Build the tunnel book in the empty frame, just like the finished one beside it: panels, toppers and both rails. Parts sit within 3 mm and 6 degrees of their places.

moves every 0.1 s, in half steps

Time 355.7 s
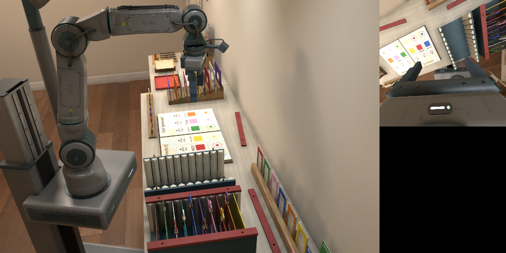C531 R499623506500600500482499402110e412570499

R500500500500500500460
R497502491500502500460
R493506475500504500460
R488514449500506500460
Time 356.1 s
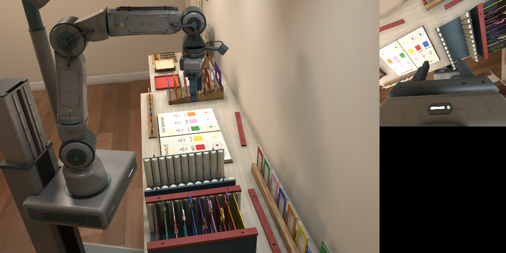C531 R498624503500600500481499402056e411570499

R482520421500510500460
R478526404500514500478
R476526398500514500500
R477526396500514500500
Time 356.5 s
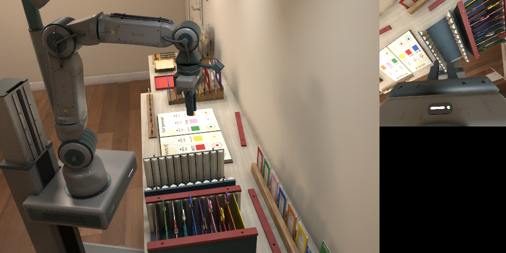C531 R493629482500600500471500404018e407569496

R477528396500516500500
R475528396500516500500
R475528396498514501500
R475528396498514501500
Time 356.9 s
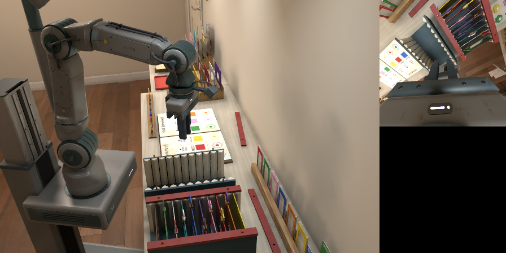C531 R488635460499600500461500408018e408569494

R477528396500514500500
R475526396499514498500
R477526396497516499500
R475528396498516501500
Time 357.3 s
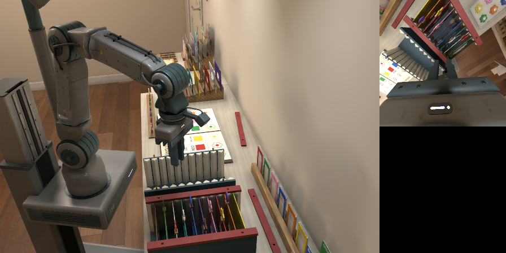C531 R483641437500600500450500413018e413570490

R477528396500514500500
R476528398500514500500
R477526402500514500500
R482522419500512500500
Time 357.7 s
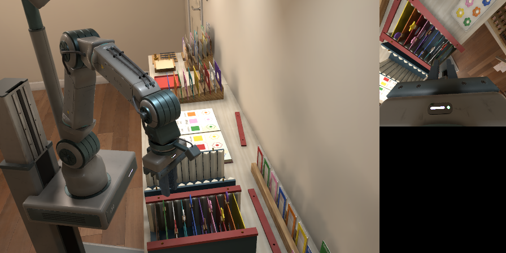C531 R479647416500600501442501419018e422573483

R485516442498508501500
R493508469
R498502490
hold
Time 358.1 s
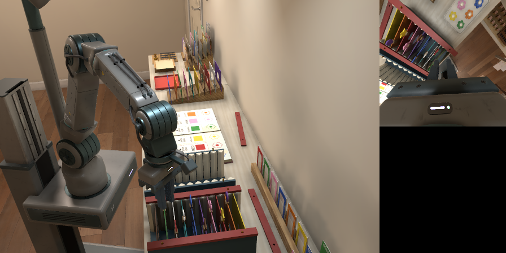C531 R478649410500600500440500420018e426575479

hold
hold
R500500500
R500496500
R500486500e501486504
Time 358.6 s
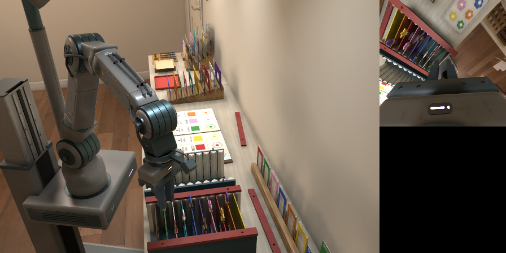C531 R478648410500600500440500420018e426575479

R500472500e503470503
R500460500e501458502
R500450500e498456501
R500446500e498456501
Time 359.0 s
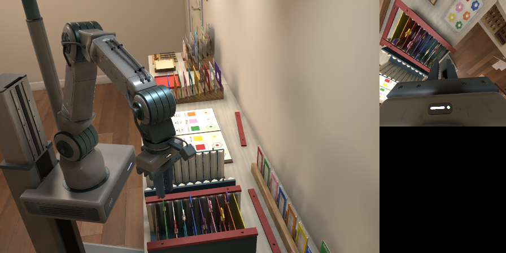C531 R478638410500600500440500420018e426567479

R500452500e498458501
R500460500e500458500
R500458500e500458500
R500458500e500458500
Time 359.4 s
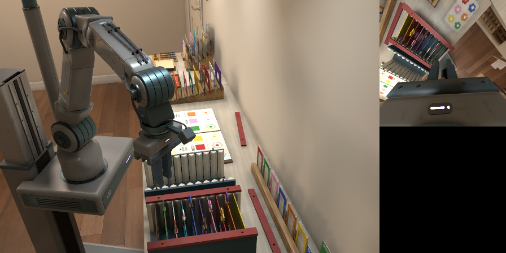C531 R478629410500600500440500420018e426558479

R500460500e500458500
R500458500e500458500
R500460500e500458500
R498458501e498458501
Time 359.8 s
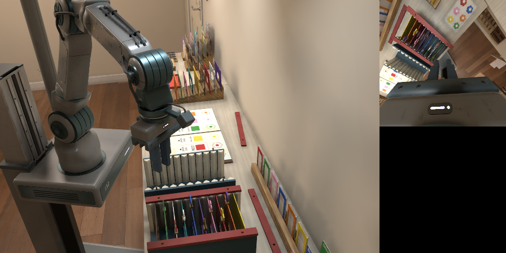C531 R478621410500600500440500420018e426549479

R498462501e500458500
R500472500e503460501
hold
hold
